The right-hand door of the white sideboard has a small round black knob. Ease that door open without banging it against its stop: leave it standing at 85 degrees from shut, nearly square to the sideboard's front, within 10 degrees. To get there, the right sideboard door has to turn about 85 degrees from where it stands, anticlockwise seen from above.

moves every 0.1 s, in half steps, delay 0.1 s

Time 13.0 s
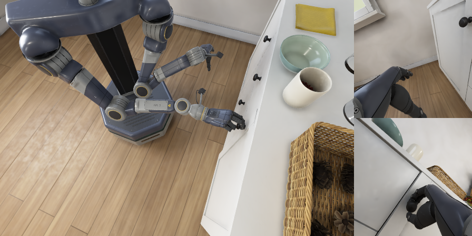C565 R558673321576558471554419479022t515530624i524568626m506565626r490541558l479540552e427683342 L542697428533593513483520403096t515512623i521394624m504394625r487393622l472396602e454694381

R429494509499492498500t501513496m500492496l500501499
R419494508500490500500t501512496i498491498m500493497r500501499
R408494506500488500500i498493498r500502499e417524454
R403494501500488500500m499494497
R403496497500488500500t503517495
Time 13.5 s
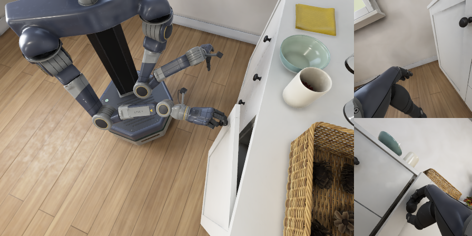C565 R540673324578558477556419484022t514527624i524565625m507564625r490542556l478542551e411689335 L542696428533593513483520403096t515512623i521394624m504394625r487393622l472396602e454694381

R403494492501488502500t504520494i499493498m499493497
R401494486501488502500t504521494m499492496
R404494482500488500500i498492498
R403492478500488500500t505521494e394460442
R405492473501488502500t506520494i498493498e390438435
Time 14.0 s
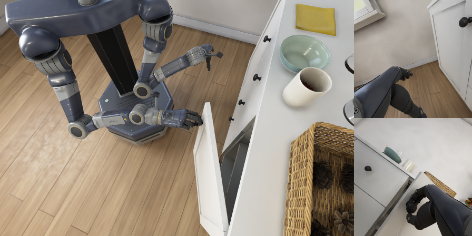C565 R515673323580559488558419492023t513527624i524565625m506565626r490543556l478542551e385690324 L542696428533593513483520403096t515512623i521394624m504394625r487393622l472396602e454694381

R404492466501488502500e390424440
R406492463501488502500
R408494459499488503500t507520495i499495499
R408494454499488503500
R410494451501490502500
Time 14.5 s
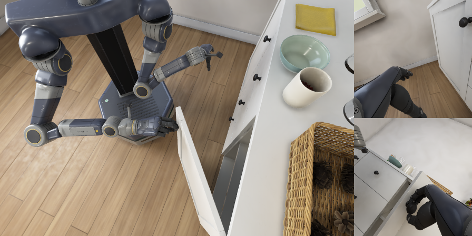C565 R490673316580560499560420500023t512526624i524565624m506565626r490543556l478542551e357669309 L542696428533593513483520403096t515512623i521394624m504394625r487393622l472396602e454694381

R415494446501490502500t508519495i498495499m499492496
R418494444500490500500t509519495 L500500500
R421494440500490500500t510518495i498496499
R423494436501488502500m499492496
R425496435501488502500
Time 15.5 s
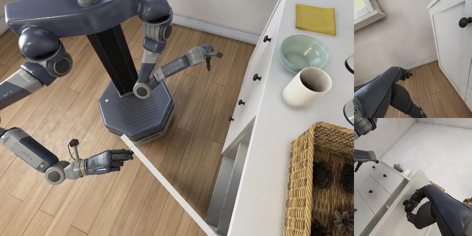C565 R449672284576562517560422515019t515531623i524565625m505565625r490543556l478542551e338628307 L542696428533593513483520403096t515512623i521394624m504394625r487393622l472396602e454694381

R447498427502488499500t506515495i498492498e537506476
R455496431503488501500
R464496440501490502500
R472498449500492500500t503515496m500492497
R477498458500494500500
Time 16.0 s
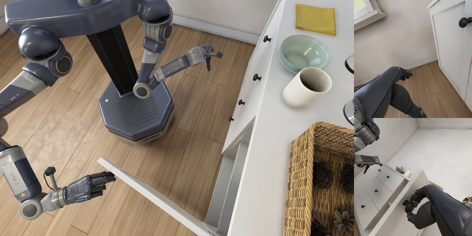C565 R436672265573563526559423522018t514532623i524565625m505565625r490543556l478542551e348629301 L542696427533593513483520403096t515512623i521394624m504394625r487393622l472396602e454694381

R484498470502496499500t503514496i499493498
R488498479502496499500t504511496i499494498
R493498488t504510497m501493497
R494498494t504509497i499495498
Ri499495499
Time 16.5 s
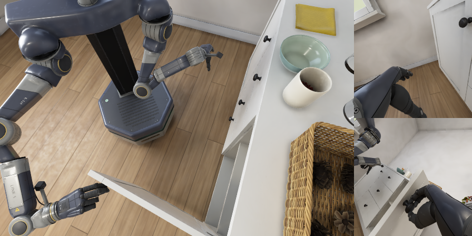C565 R432672257572563530558423524016t512534622i524564625m506565625r490543556l478542551e356633297 L542696427533593513483520403096t515512623i521394624m504394625r487393622l472396602e454694381

hold
hold
R497496502t504507498i499496498m500494497r500499501l500500501
Rt504497501i499503500m500501499r500498503l501499503
R497494502t503486502i500510501m500509500r500497508l501498507
R497492502t503483502i500512501m500512500r500499505l500498505
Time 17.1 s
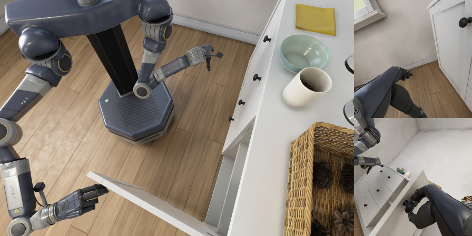C565 R431672256572563530558423524020t512532623i524567625m506567625r490542558l478541553e357634297 L542696427533593513483520403096t515512623i521394624m504394625r487393622l472396602e454694381

R497494502t502483501i500511500m500511500r500499503
R499496503t501492500i500505499m500505500r500500502l500500502
R499496503t500498500i500501500
R498494501r500500502
R494494497r500500502l501500501
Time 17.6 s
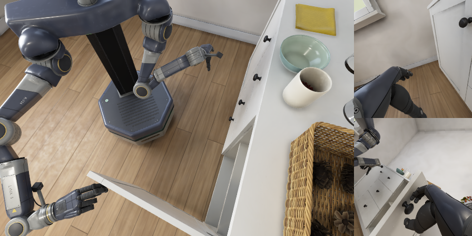C565 R430671256572563530558422524048t515515624i524578625m506578625r490541564l478539558e356633297 L542696428533593513483520403096t515512623i521394624m504394625r487393622l472396602e454694381

R485492495r500500502
R473490493500504500500
R459488485498508501500l500500501
R442488481498516501500
R431490478500524500500
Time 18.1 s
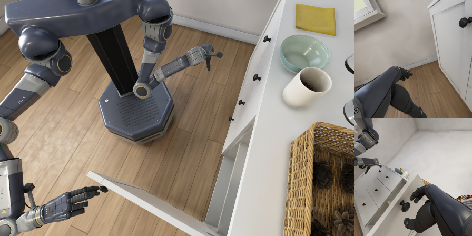C565 R423669253573563526559423522047t515516624i524578626m506578625r490540566l479539559e353633298 L542696428533593513483520403096t515512623i521394624m504394625r487393622l472396602e454694381

R430490476500530500500e442484527
R437492479500530500500e444482531
R452494486500526500500e453486530
R467496492500520500500
R484496496500512500500
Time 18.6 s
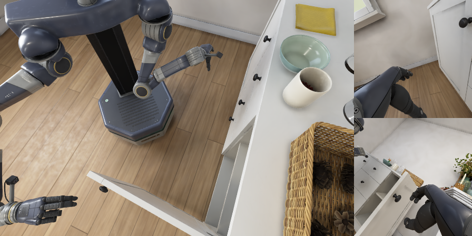C565 R407667246577563507563422506047t515516624i524578626m506578625r490540566l479539560e339629306 L542696428533593513483520403096t515512623i521394624m504394625r487393622l472396602e454694381

hold
hold
R501498502
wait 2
R502498503
hold
R502498503
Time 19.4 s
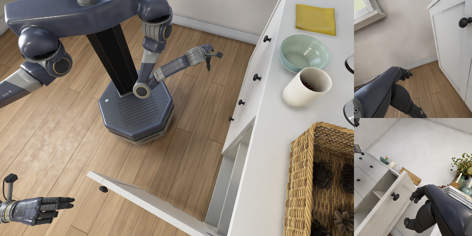C565 R405667246577563505563422504047t515516624i524578626m506578625r490540566l479539560e336628308 L542696427533593513483520403096t515512623i521394624m504394625r487393622l472396602e454694381

hold
hold
hold
hold
hold
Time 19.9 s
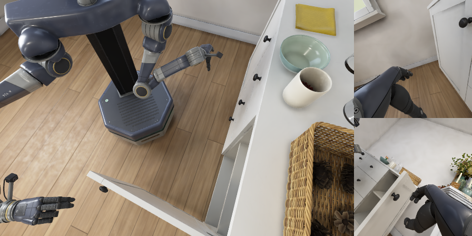C565 R406667246577563505563422504047t515516624i524578626m506578625r490540566l479539560e336628308 L542696428533593513483520403096t515512623i521394624m504394625r487393622l472396602e454694381

hold
hold
hold
hold
hold
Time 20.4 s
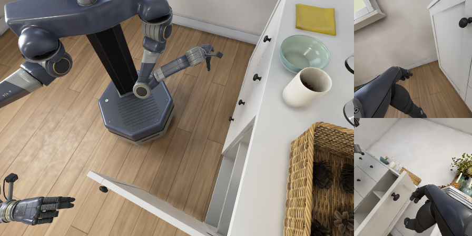C565 R406667246577563505563422504047t515516624i524578626m506578625r490540566l479539560e336628308 L542696428533593513483520403096t515512623i521394624m504394625r487393622l472396602e454694381

done
